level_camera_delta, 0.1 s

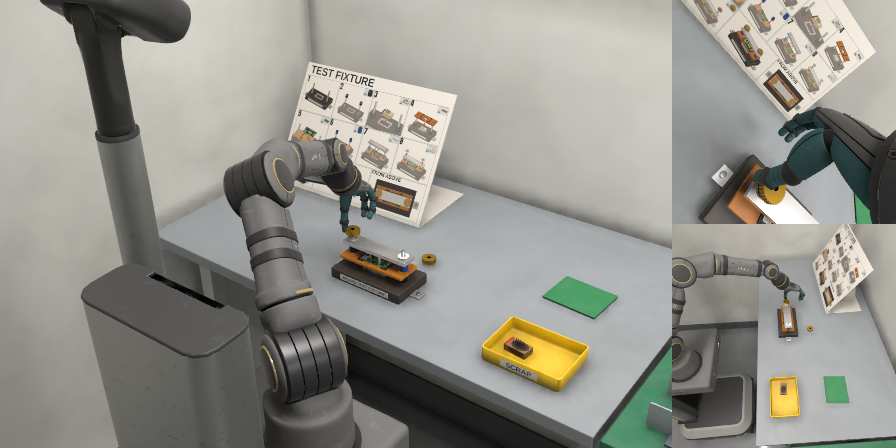R 1 855 1485, 0 100 0, 60 0 80, 55, tips 18 3 104, 20 71 105, 5 71 105. Base. Camera 952, -3 50 86, 100 5 0

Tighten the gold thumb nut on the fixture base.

R517501498501498500490t495509500i500501500m500501500 B500500500
